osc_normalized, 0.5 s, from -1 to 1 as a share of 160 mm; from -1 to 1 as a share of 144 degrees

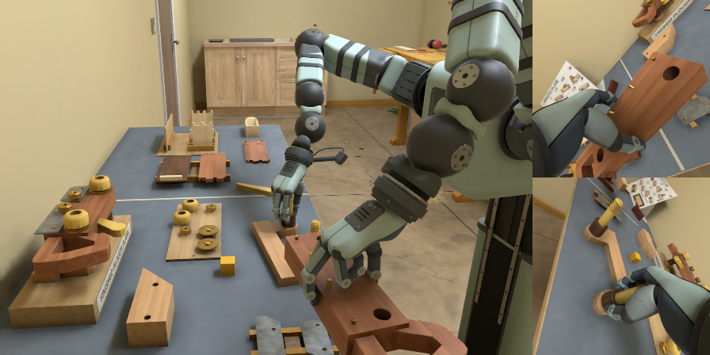R 410 -125 905, 1 0 -100, 76 65 0, 24, tips 13 21 104, 20 57 105, 5 59 105, -8 36 47. L 472 314 1026, 1 1 -100, -100 -5 -1, 66, tips 13 -1 104, 20 -80 105, 5 -79 105, -9 -36 47. Base. Camera 675 746 1357, -22 -90 -37, -97 24 0

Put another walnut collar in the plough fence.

[-0.002, 0.001, -0.028, 0.000, 0.000, 0.000, 0.34, -0.003, -0.104, 0.028, 0.006, 0.054, 0.012, -0.003, 0.056, 0.014, 0.000, 0.000, 0.000, 0.000, 0.002, -0.001, 0.000, 0.000, 0.000, -0.26, 0.000, 0.000, 0.000, 0.000, 0.000, 0.000, 0.000, 0.000, 0.000, 0.000, 0.000, 0.000, 0.000, 0.000, 0.000]
